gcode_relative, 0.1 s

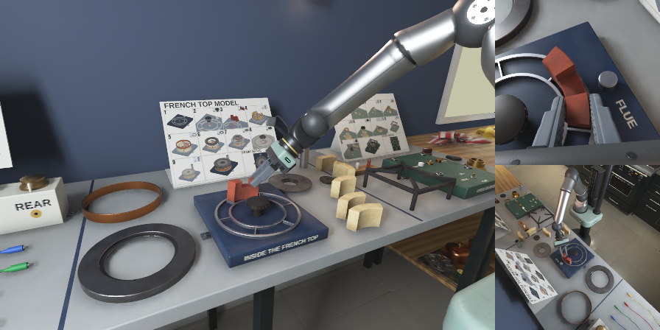R 562 365 945, 23 67 -71, 94 -33 -1, 25. Base. Camera -44 668 1236, 85 -39 -34, -42 -91 1

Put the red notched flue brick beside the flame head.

G91 G1 X0.1 Y0.3 Z0.5 A-0.4 B0.1 C0.2 S13.3
